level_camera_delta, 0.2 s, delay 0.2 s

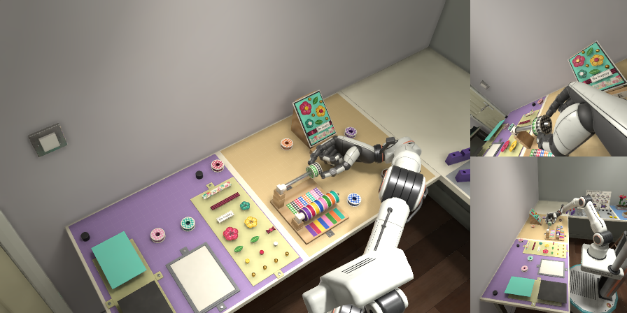R 282 1246 994, -81 27 -52, -54 0 84, 27, tips 21 33 176, 21 99 178, 9 64 89, -14 61 79, -31 60 72. Base. Camera 2147, 0 77 64, 100 0 0

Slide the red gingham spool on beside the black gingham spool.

R499500499500500500506t500496500i500506500m500499508r500497509l501497506 B500500500
